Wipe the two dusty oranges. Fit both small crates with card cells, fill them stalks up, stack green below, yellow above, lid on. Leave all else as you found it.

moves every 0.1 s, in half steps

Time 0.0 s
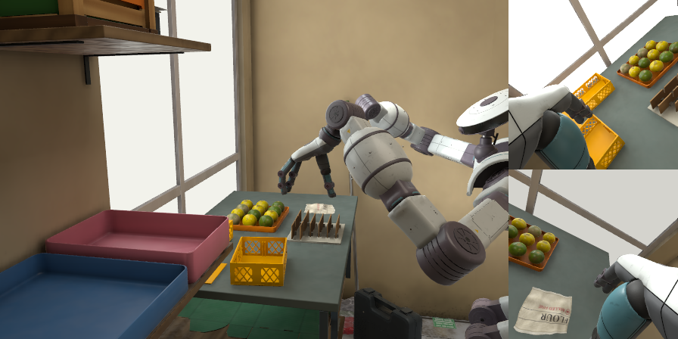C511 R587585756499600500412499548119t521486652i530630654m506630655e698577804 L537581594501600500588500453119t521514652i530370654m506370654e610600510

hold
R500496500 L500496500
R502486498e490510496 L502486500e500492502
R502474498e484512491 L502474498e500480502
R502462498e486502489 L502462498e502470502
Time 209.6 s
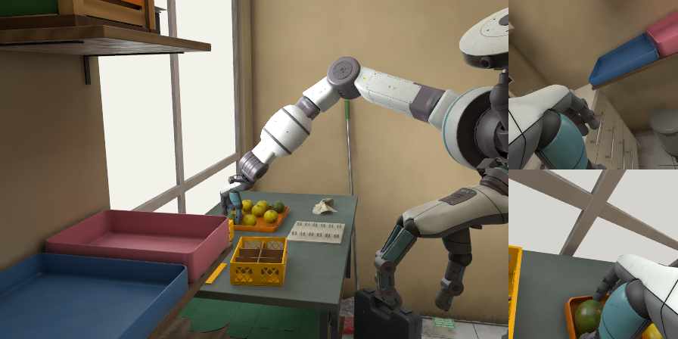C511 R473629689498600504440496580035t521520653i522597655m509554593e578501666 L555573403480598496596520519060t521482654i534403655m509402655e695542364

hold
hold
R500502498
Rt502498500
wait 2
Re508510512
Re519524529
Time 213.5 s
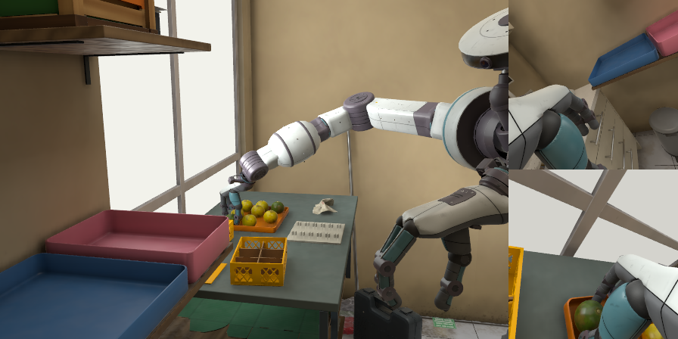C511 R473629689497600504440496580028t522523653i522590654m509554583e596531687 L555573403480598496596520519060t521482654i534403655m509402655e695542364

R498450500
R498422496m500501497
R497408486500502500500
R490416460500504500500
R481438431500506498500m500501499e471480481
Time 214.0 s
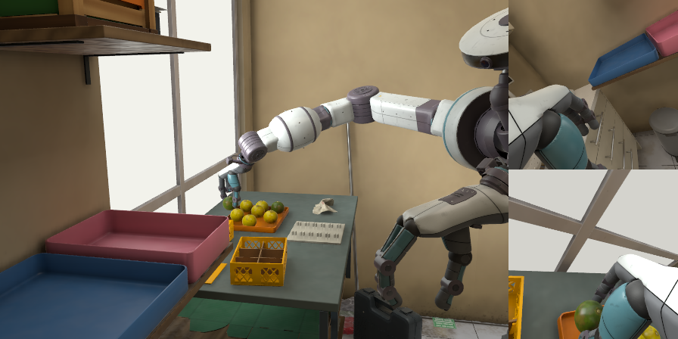C511 R472610684497600503441495581029t522523653i522590654m509555580e599525688 L555573403480598496596520519060t521482654i534403655m509402655e695542364

R473466409500506498500
R472486401500506498500
R472496397
R472494397500504500500
R474496397500506500500e440494452
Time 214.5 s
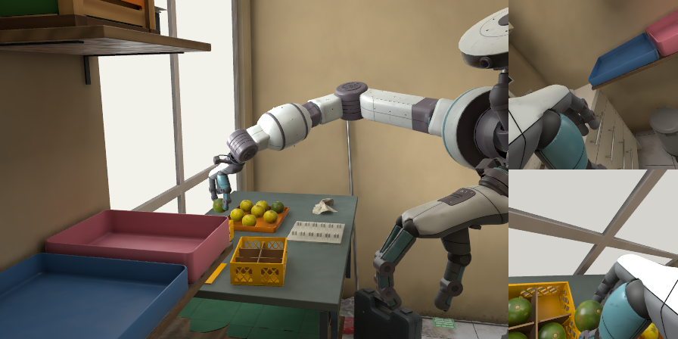C511 R465606658497600503445496583029t522523653i522590654m509556579e586521679 L555573403480598496596520519060t521482654i534403655m509402655e695542364

R472494397500506500500e442496450 Le502506500
R472498399500504498500
R472496399500504498500
R474494399500504500500
R474496401500504500500
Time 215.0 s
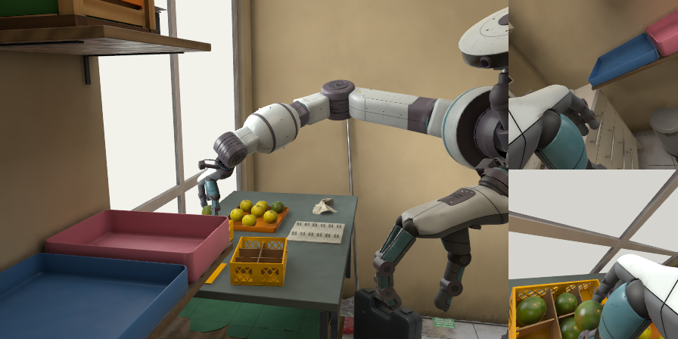C511 R458605632498600503449496586029t522523653i522590654m509556579e571519664 L555573403480598496596520519060t521482654i534403655m509402655e695542364

R477504413500504500500e452504444
R481514429500504500500e460512450
R490526458
R495530480
R500522496
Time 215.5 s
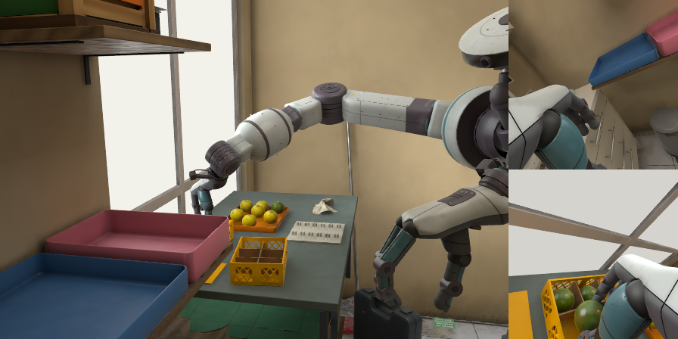C511 R455610619498600504451496587029t522523653i522590654m509556579e562521653 L555573403480598496596520519060t521482654i534403655m509402655e695542364

R500508500
hold
hold
hold
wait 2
R502498502
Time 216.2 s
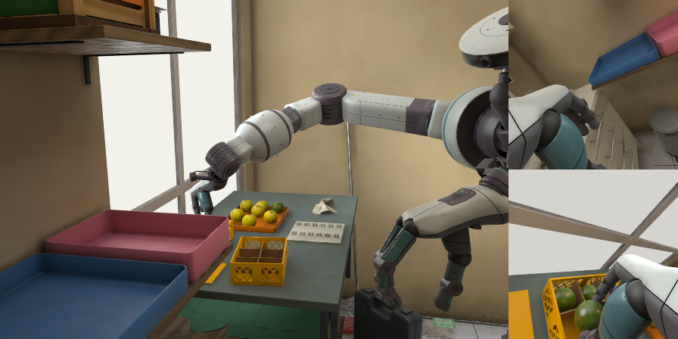C511 R454611619498600504450496587029t522523653i522590654m509556579e562522653 L555573403480598496596520519060t521482654i534403655m509402655e695542364

hold
R500498500
hold
hold
R500512500500502500500t501513498i502488498
R502526500t500512498i501489498
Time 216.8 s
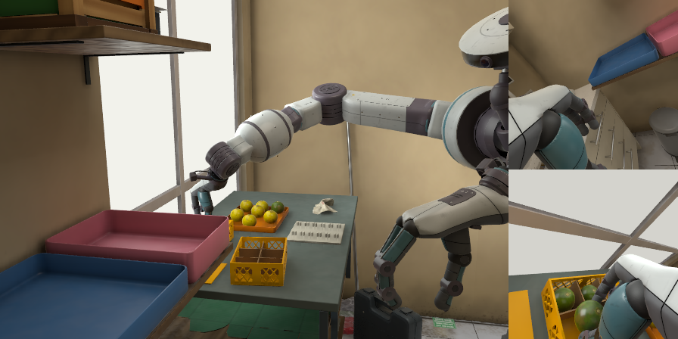C511 R455611619498600504451496587029t522523653i522590654m509556579e562522653 L555573403480598496596520519060t521482654i534403655m509402655e695542364

R502536500t500510499i501490499
R500534498i501491499
R500528498t501509499
R500522498i501491499
R500514498t501508499
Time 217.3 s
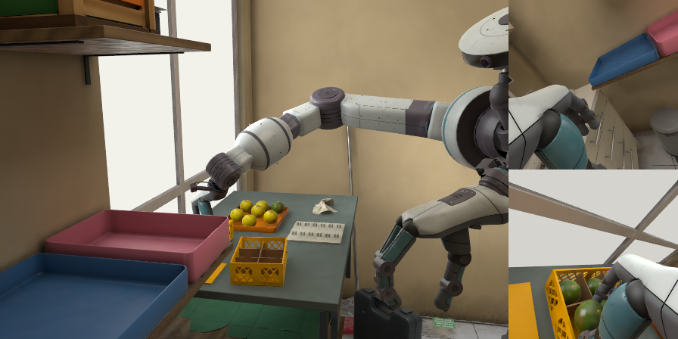C511 R455619619498600504451496587030t522523653i522590655m509556579e560525652 L555573403480598496596520519060t521482654i534403655m509402655e695542364

R500510498i501492499
Rt500508499
hold
hold
Rt500506499i501494499
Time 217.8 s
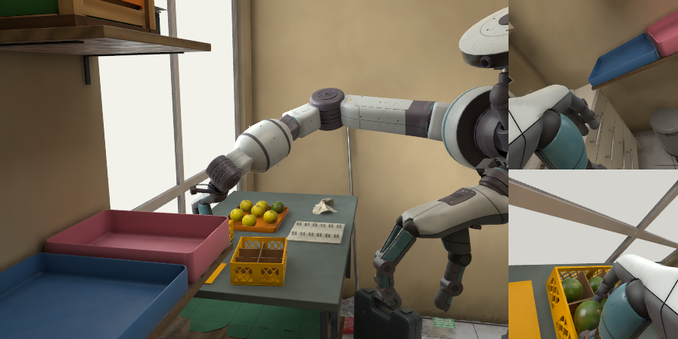C511 R455620619498600504451496587030t522523653i522590655m509556579e560526652 L555573403480598496596520519060t521482654i534403655m509402655e695542364

Rt500502500i500498500
Rt500499500i500501500
hold
Rt500499500i500501500
Rt500499500
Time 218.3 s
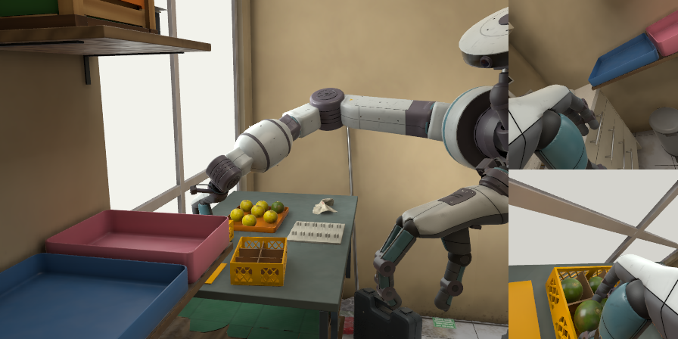C511 R455620619498600504451496587032t522521653i522592655m509556579e560526652 L555573403480598496596520519060t521482654i534403655m509402655e695542364

Rt500498500i500502500
hold
Ri500501500
Rt500497500
R500494500
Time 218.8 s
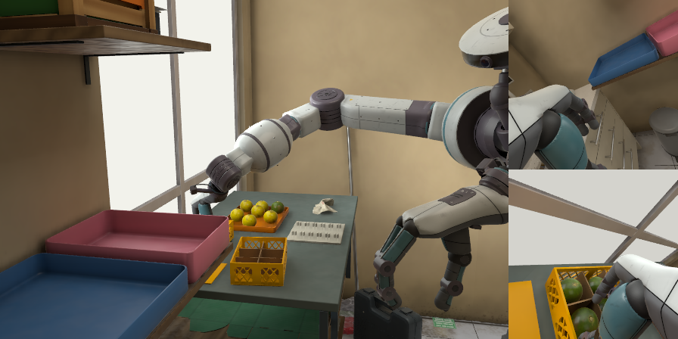C511 R455620619498600504451496587034t522521653i522594655m509556579e560526652 L555573403480598496596520519060t521482654i534403655m509402655e695542364

R502470502t500497500
R504446506t500497500
R517430527t500499500i500501500m500499502e529472535
R532436553t500502500m500499507
R545460580500498500500t500503500m500498509
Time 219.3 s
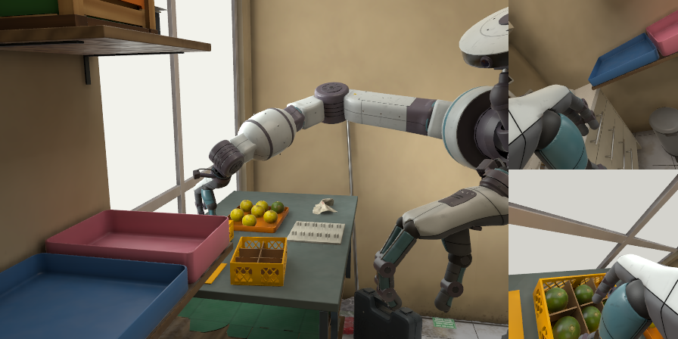C511 R457609622498600504451496587036t522518653i522594655m509555580e566520658 L555573403480598496596520519060t521482654i534403655m509402655e695542364

R553486592m500499509
R556502598t499502500m500500507
R556504596i500499500
R554504596e575514569
R554504596500498500500
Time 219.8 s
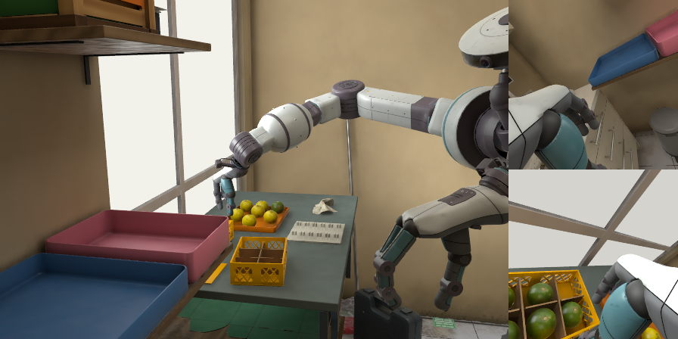C511 R472606648497600504450495587033t521521653i522594655m509554592e584520677 L555573403480598496596520519060t521482654i534403655m509402655e695542364

R556504596m500500501
R556502596
R556504596
R554504596498498498500
R556504596
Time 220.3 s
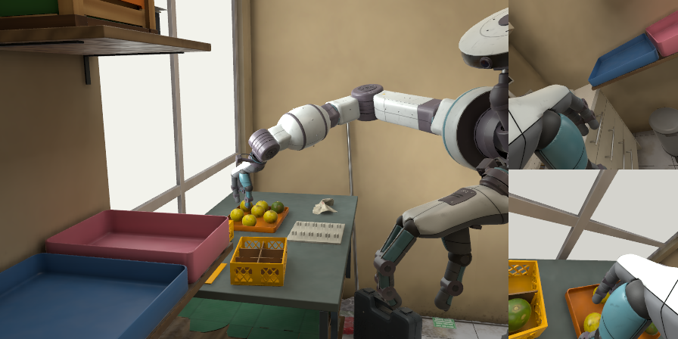C511 R486608673498600503449496586032t521521653i522594655m509554593e605524691 L555573403480598496596520519060t521482654i534403655m509402655e695543364

R554504596
R556504596
R554504596
R554504594500498500500
R554502596
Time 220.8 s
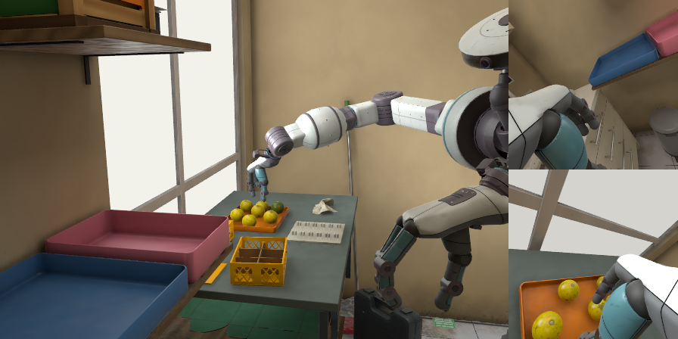C511 R500608698498600503448497585032t521521653i522594655m509554593e626530700 L555573403480598496596520519060t521482654i534403655m509402655e695543364

R556504596
R556504596
R554504596500498502500
R553504592
R547516580
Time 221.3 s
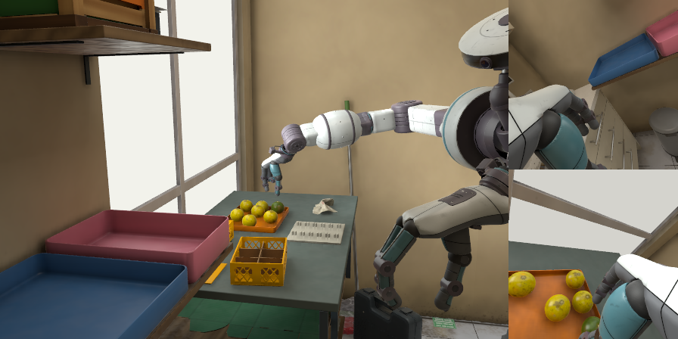C511 R515610723498600502447497585032t521521653i522594655m509554593e645539704 L555573403480598496596520519060t521482654i534403655m509402655e695543364

R536528563e534514505
R521538537
R509538516
R502526504
hold
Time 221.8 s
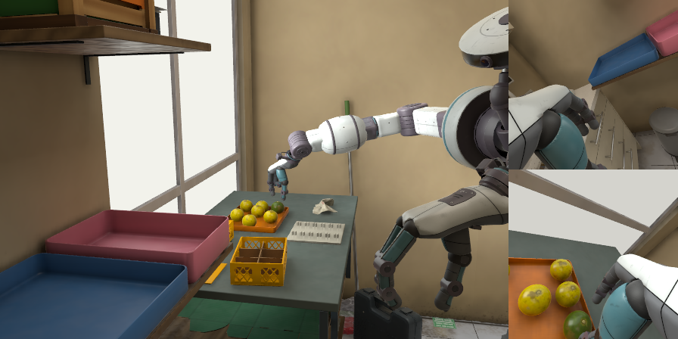C511 R520618732498600503447497585032t521521653i522594655m509554593e650541705 L555573403480598496596520519060t521482654i534403655m509402655e695542364

hold
hold
R500526496500500498500t500498500i500503500
R500550494
R500560494
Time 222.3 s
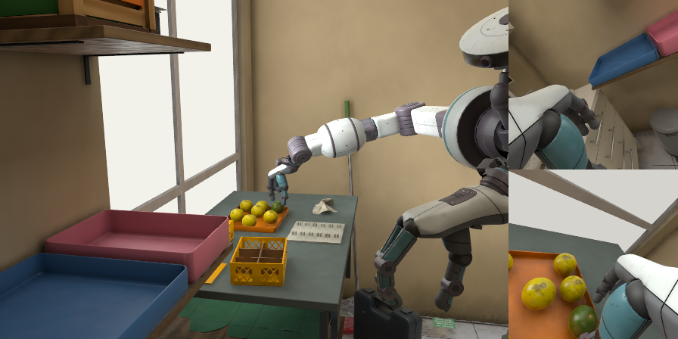C511 R520624731499600503447497585035t521520653i522596655m509554593e648541705 L555573403480598496596520519060t521482654i534403655m509402655e695542364

R500548498
R500526500
R500508500
hold
hold
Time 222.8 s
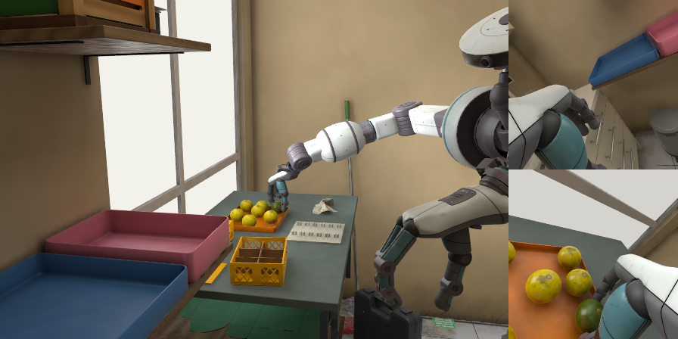C511 R520629731499600503447497585035t521520653i522597655m509554593e646540704 L555573403480598496596520519060t521482654i534403655m509402655e695542364

hold
hold
Rt500504500i500495500
Rt500506500i500494500
Ri500494500
Rt500501500
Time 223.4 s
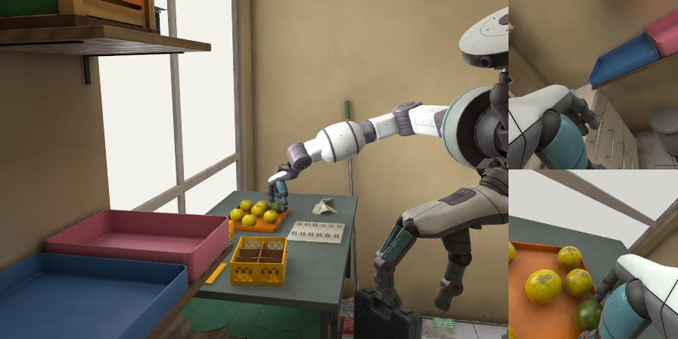C511 R520629731498600503447497585030t521523653i521593655m509554593e646540704 L555573403480598496596520519060t521482654i534403655m509402655e695542364

Rt500505499i501492498m500500499
Rt501510498i502487497m500499496
Rt501515497i502485497
Rm500500496
Rt501515498m500500496
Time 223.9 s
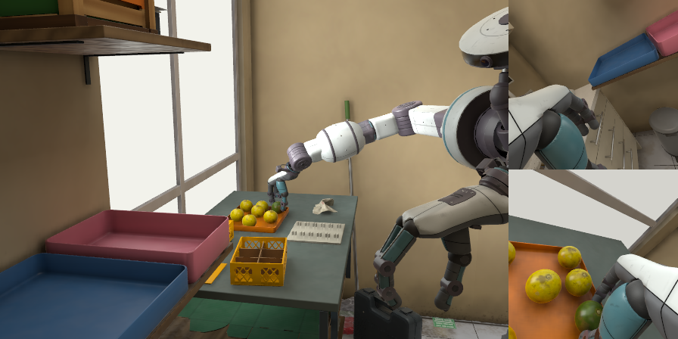C511 R520629731498600503447497585028t521524653i522590654m509554588e646540704 L555573403480598496596520519060t521482654i534403655m509402655e695542364

R500500500t501514498m500500496
Rm500500496
hold
R500484500m500500496
R500456500
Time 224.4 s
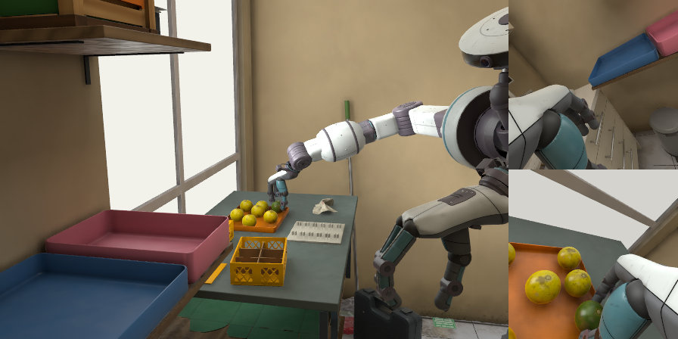C511 R520627731498600503447497585027t521524653i522590654m509554582e646540704 L555573403480598496596520519060t521482654i534403655m509402655e695542364

R496426496
R490406490m500501498
R475412471
R450436448
R431464429500502498500m500501499
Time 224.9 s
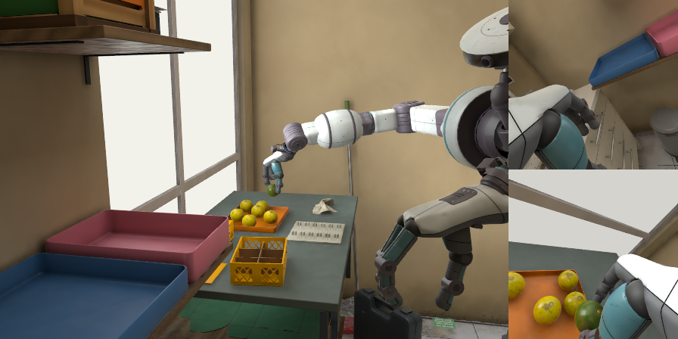C511 R513608724498600503447497585028t521524653i522590654m509555580e645539704 L555573403480598496596520519060t521482654i534403655m509402655e695542364

R421484419
R423496417
R423498419502502500500e409474479
R423496419e407480472
R425500417e409480469
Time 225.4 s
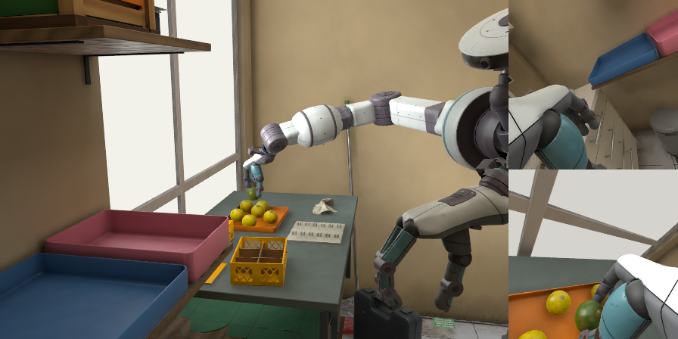C511 R495607705499600503449497586028t521524653i522590654m509555579e622529699 L555573403480598496596520519060t521482654i534403655m509402655e695543364

R421494417
R423498419500502500500
R423496419
R423496419
R423498417500502500500
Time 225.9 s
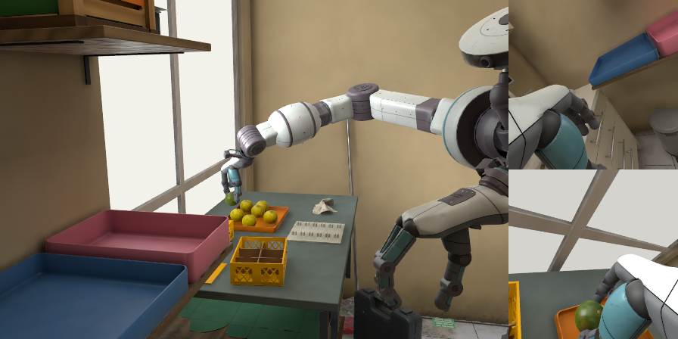C511 R473606681499600503449497586028t521524653i522590654m509555579e598523687 L555573403480598496596520519060t521482654i534403655m509402655e695542364

R423496417e414492441
R421494419
R423498419
R427498423500502502500
R438510434
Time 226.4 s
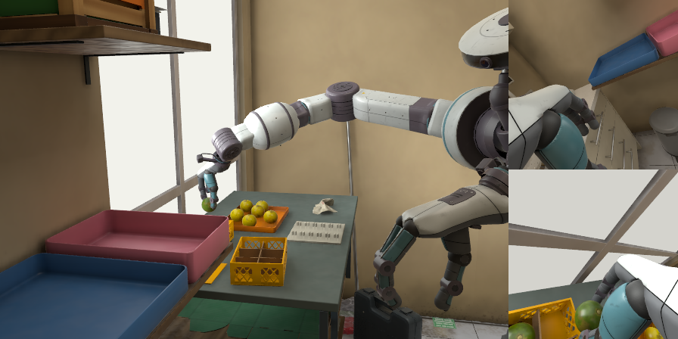C511 R454605661499600503451497587028t521524653i522590654m509555579e576521670 L555573403480598496596520519060t521482654i534403655m509402655e695543364

R456518452
R477530475
R492528492
R498516500
hold
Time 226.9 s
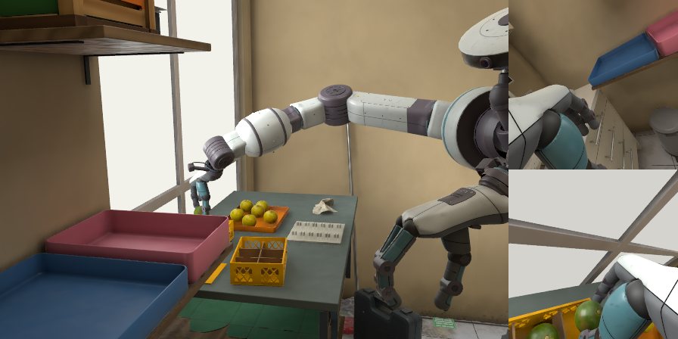C511 R449611656499600503451497587028t521524653i522590654m509555579e569523663 L555573403480598496596520519060t521482654i534403655m509402655e695543364

hold
hold
R500512498t501511498i502488498
R498524496t500510499i501490499
R498534498t500509499
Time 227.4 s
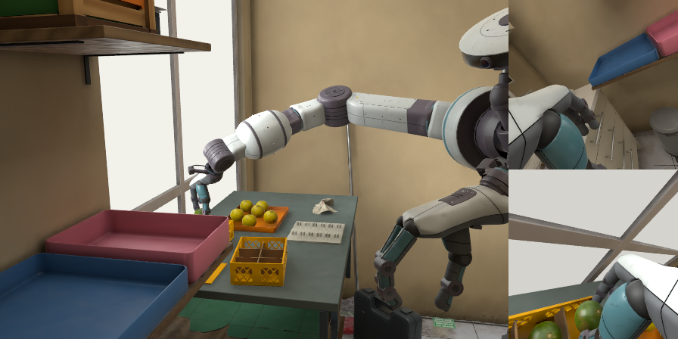C511 R449614655498600503451497587029t521524653i522591655m509555579e569524663 L555573403480598496596520519060t521482654i534403655m509402655e695543364

R498532500t500508499i501491499
R500530502e496518498
R500522500i501492499e498518500
R500512502t501508499
R500508502
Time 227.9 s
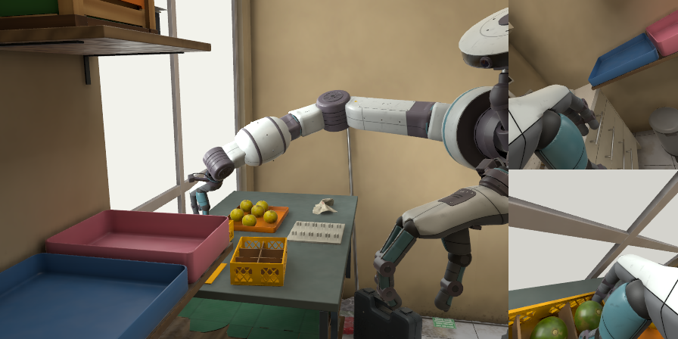C511 R448620656499600503451497587029t521524653i522591655m509555579e568528662 L555573403480598496596520519060t521482654i534403655m509402655e695542364

Rt501507499i501492499
hold
Rt500507499
hold
Rt500505499i501494499
Rt500502500i500498500
R500500500t500499500i500501500
hold
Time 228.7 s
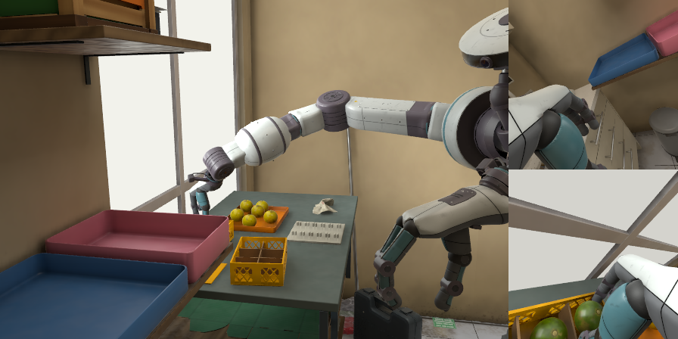C511 R448620656498600503451497587031t521523653i522592655m509555579e568528662 L555573403480598496596520519060t521482654i534403655m509402655e695542364

Rt500499500i500501500
Rt500499500
Rt500498500i500501500
hold
R500494500t500498500
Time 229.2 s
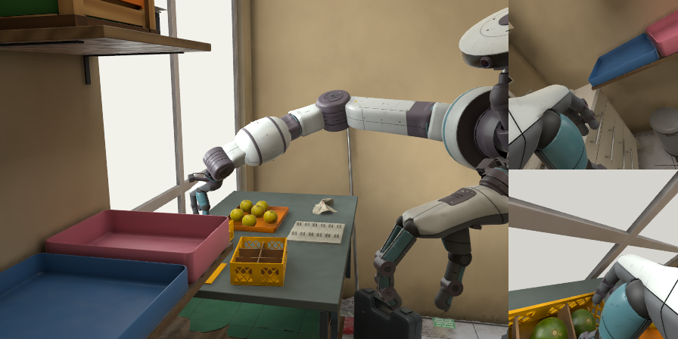C511 R448620656498600503451497587033t521521653i522594655m509555579e568528662 L555573403480598496596520519060t521482654i534403655m509402655e695542364

R500472500t500498500
R502448506t501500500i500501500m500499504
R513434527t500501500m500499508
R526436553t500502500m500498509
R537460579500498500500m500500508
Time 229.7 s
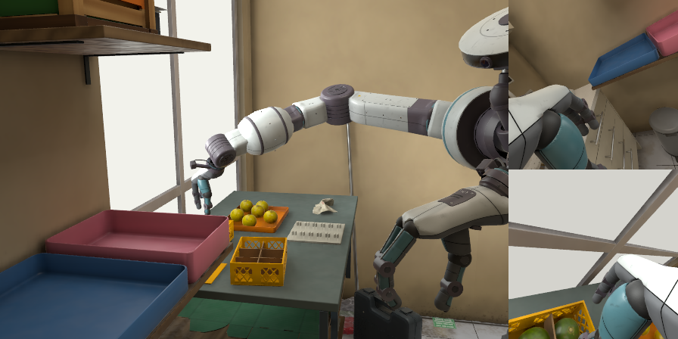C511 R451608661498600503451496587033t522521653i522595655m509554586e573523667 L555573403480598496596520519060t521482654i534403655m509402655e695542364

R542486594m500500506
R546504600
R544506598e558512552
R544504598500498500500e560516550
R544504598
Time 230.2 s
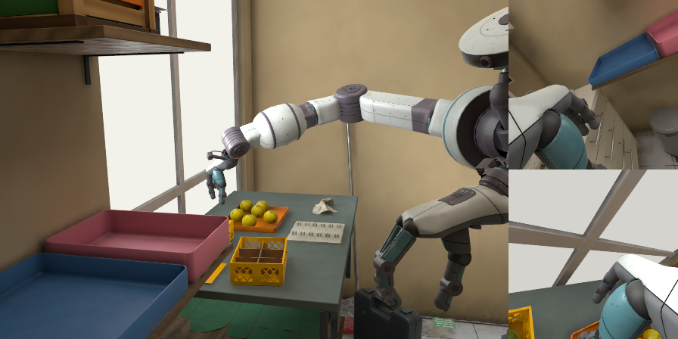C511 R462606685498600503450496586032t522521653i522595655m509554592e587524680 L555573403480598496596520519060t521482654i534403655m509402655e695542364

R546506598
R546506598500498502500m500500501
R546506598
R546506598
R544506598500498500500
